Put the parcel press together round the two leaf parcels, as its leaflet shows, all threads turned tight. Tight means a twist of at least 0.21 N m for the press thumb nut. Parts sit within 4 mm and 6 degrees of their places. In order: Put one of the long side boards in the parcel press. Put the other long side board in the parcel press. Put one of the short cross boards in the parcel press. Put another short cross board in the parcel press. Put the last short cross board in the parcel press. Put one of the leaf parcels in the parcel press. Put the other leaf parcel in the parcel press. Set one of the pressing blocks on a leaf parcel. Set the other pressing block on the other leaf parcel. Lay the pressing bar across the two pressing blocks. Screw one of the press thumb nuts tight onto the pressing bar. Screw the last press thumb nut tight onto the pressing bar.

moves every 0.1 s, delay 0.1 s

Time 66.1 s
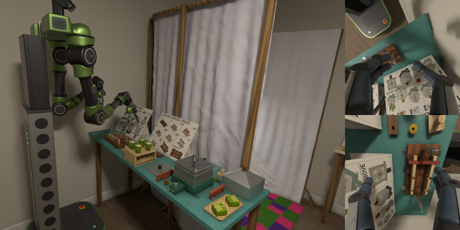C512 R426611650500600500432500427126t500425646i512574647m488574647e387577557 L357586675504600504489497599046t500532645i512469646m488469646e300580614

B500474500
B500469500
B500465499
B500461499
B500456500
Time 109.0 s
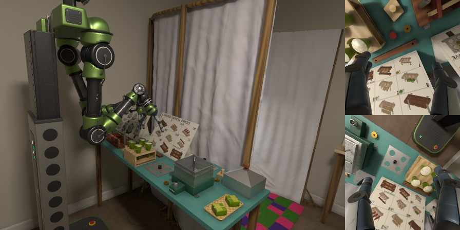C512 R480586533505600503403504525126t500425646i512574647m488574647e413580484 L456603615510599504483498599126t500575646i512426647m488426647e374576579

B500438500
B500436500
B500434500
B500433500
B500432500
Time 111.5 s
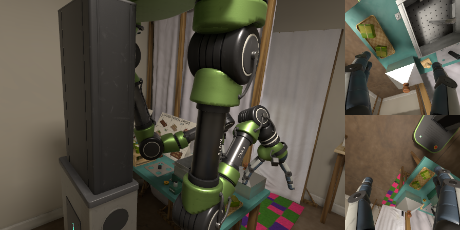C512 R594586401504600503403504525126t500425646i512574647m488574647e526580352 L570603483510599504484498599126t500575646i512426647m488426647e487576448

B500464500
B500467499
B500471500
B500475500
B500479500
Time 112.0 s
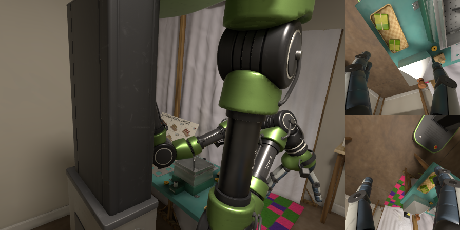C512 R605586388504600503403504525126t500425646i512574647m488574647e538580339 L581603470510599504484498599126t500575646i512426647m488426647e498576434

B500483500
B500488500
B500492500
B500496500
hold
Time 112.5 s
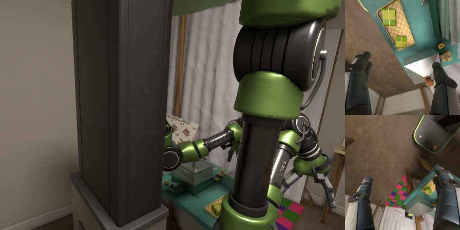C512 R609586384504600503403504525126t500425646i512574647m488574647e542580334 L585603465510599504484498599126t500575646i512426647m488426647e502576430

hold
L499510500499500501500t500495500i500505500m500505500
L500522499498500502500t500488500i500512500m500512500
L502540499497500504500
L502553499496500506500t500490499i500510499m500511499
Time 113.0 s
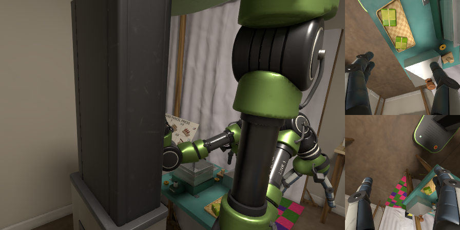C512 R609586384505600503403504525126t500425646i512574647m488574647e542580334 L585609465508600502484499599112t500565646i512436647m488436647e502576430

L502558499496500506500t500495500i500502500m500502500
L501555499496500505500t500493501i500505501m500505501
L500545499t500497500i500503500m500503500
L500534499t500496500
L499520499t500498499i500503499m500503499
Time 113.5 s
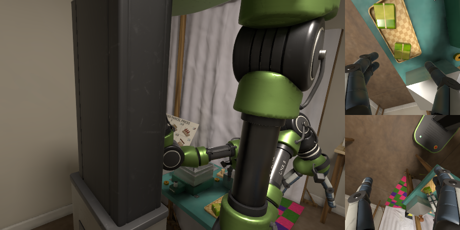C512 R609586384505600503403504525126t500425646i512574647m488574647e541580334 L586630465501600498483503599097t500557646i512443647m488443647e504576431

L499510499500500500500t500496500i500502500m500503500
Lt500486501i500510501m500511501
Lt500501500i500501500m500501500
L499499500
Lt500507499m500495499
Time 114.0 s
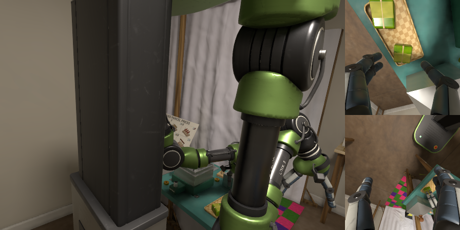C512 R609586384505600503403504525126t500425646i512574647m488574647e541580334 L586632465501600498484503599088t500553646i512447647m488448647e504576431

hold
hold
L499509499t500496500i500504500m500505500
L500518498t500488500i500511500m500513500
L500526498i500511500
L500528499t500488500i500512500m500512500
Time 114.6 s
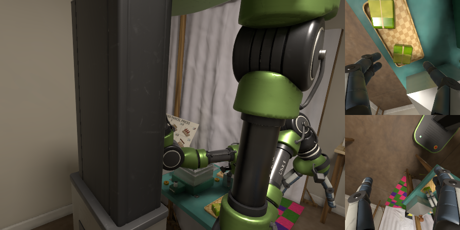C512 R609586384505600503403504525126t500425646i512574647m488574647e541580334 L586636465501600498483503599080t500549646i512452647m488453646e504575430

L499525499500500500500t500488500i500512500m500512500
L499520500t500488500i500512500m500512500
L499513500t500488500i500512500m500512500
Lt500496500i500503500m500503500
Lt500490497i500507498m500507498
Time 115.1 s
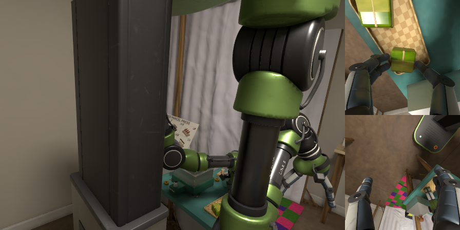C512 R609586384505600503403504525126t500425646i512574647m488574647e541580334 L586645465500600497484503599049t500534646i512467647m488468647e505575431

Lt500481494i500513496m500514496
Lt500477492i500518495m500518495
Lt500478493i500517496m500518496
L499499499t500477493i500519496m500520496
hold
L499492499
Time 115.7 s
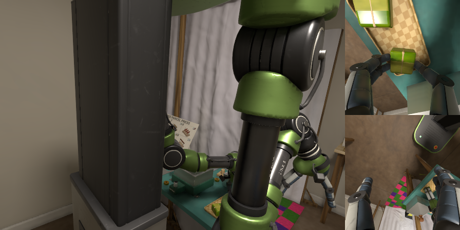C512 R609586384505600503403504525126t500425646i512574647m488574647e541580334 L586645465501600497483503599046t500531644i512468646m488468646e505575431

L499480500
L498461501
L495442503
L489429508
L480424514500499500500
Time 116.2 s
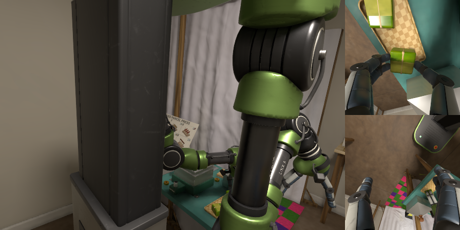C512 R609586384504600503403504525126t500425646i512574647m488574647e541580334 L586632465501600498484502599046t500531644i512468646m488468646e503576431

L468427523
L456436532500498501500
L446449540500497501500
L438462546500496501500
L434472550500495501500
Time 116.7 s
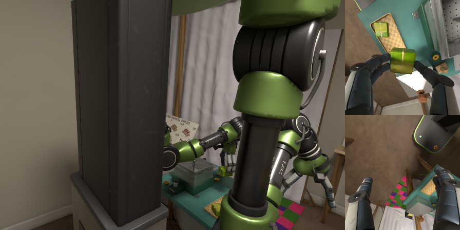C512 R609586384504600503403504525126t500425646i512574647m488574647e541580334 L571606477501600498481502598046t500531644i512468646m488468646e496578433

L431479552500494501500
L430482552501493501500
L430484552501492501500
L430485552501490501500
L430485553501489501500
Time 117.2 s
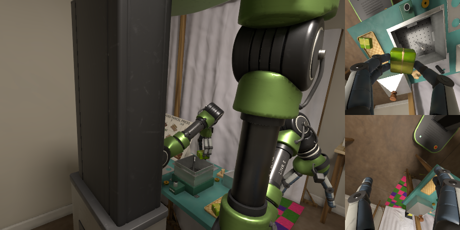C512 R609586384505600503403504525126t500425646i512574647m488574647e541580334 L545598499501600497472503596046t500531644i512468646m488468646e488579435

L430484553501488501500
L430484553501487501500
L430485553501486501500
L430486553501485501500
L430490553502484502500
